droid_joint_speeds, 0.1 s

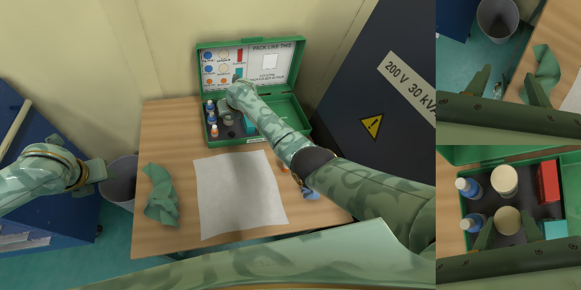R joints 42 4 -25 56 31 -75 39, 631 -165 78, 47 2 -89, 4 -100 0, 43. L joints 36 56 -58 127 69 -103 102, 392 260 159, 34 6 -94, 15 -99 -1, 60. Torso joints 416. Base. Head -11 56. Camera 111 -14 660, 55 -11 -83, -20 -98 0

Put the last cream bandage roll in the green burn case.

[0.02, -0.02, -0.03, -0.14, -0.04, 0.13, -0.03, 0.65, 0.00, 0.00, 0.00, 0.00, 0.00, 0.00, 0.00, 0.46, 0.000, 0.000, 0.000, 0.00, 0.00, 0.00]
